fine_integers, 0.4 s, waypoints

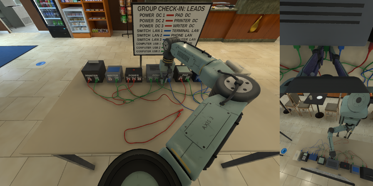R 796 -169 848, 2 0 -100, 2 -100 0, 15. Base. Head 0 46. Camera 237 0 1295, 70 0 -72, 0 -100 0
79567,-16873,84780,31390,374,320,1495,0,0,0,-13,8010

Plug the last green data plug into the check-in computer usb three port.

80523,-16882,84790,31378,375,403,11,3,-24,0,6,8008
